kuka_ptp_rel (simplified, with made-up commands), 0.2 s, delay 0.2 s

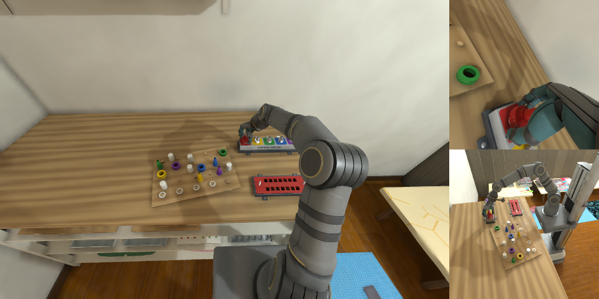R joints 23 31 29 86 4 35 -33, 593 43 63, -2 -3 -100, 88 47 -3, 38, tips 13 14 105, 20 65 105, 5 65 105. Torso joints 451. Base. Camera 20 156 584, 70 -2 -72, -3 -100 0

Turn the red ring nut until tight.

PTP_REL {A1 -5.74, A2 9.99, A3 1.27, A4 -17.96, A5 -3.74, A6 17.69, A7 -12.62}
GRIP(28.0)
SET_thumb({thumb_x 0.0, thumb_y 2.0, thumb_z 0.0})
SET_index({index_x 0.0, index_y -2.0, index_z 0.0})
SET_middle({middle_x 0.0, middle_y -2.0, middle_z 0.0})
